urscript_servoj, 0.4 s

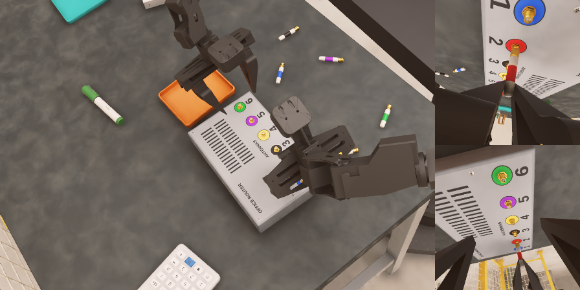R joints 25 37 68 33 67 -80, 520 -143 111, -5 52 -85, -100 -7 1, 66. L joints 37 49 54 44 55 -73, 510 -6 98, 1 -71 -71, 100 0 1, 7. Camera 708 358 916, -11 -48 -87, -83 53 -18
servoj([0.4386, 0.6501, 1.1870, 0.5677, 1.1624, -1.3880]) # right
rq_move(2) # right
servoj([0.6373, 0.8581, 0.9435, 0.7610, 0.9541, -1.2700]) # left
rq_move(226) # left

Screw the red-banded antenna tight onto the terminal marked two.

servoj([0.6079, 1.0217, 0.6282, 0.7663, 1.2398, -1.3551]) # left
rq_move(244) # left
